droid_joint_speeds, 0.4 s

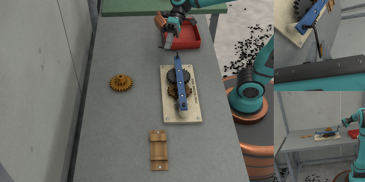R joints 6 -18 127 62 73 -12, 504 144 118, 21 83 -52, 13 50 86, 14. Camera 469 1198 971, 11 -67 -73, -99 -13 -4

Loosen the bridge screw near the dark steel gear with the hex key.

[0.03, -0.03, -0.04, -0.11, 0.02, 0.07, 0.87]
